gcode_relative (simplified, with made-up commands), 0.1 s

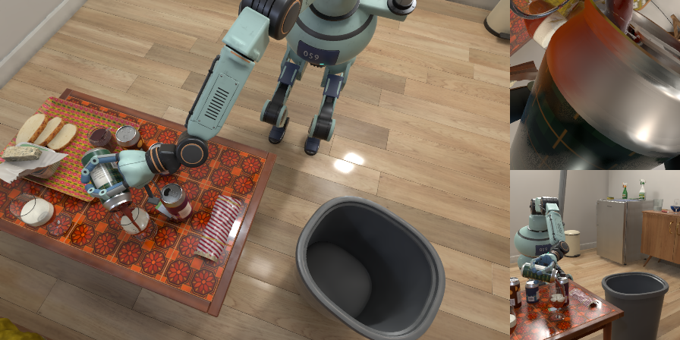R 763 -382 702, 60 -78 -17, 29 1 96, 27, tips 0 -37 145, 7 9 139, -10 14 141. Camera 901 53 1338, -43 -13 -89, -33 94 3

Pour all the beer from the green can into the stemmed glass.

G91 G1 X0.9 Y1.6 Z1.2 A-0.6 B1.1 C0.0 S13.0
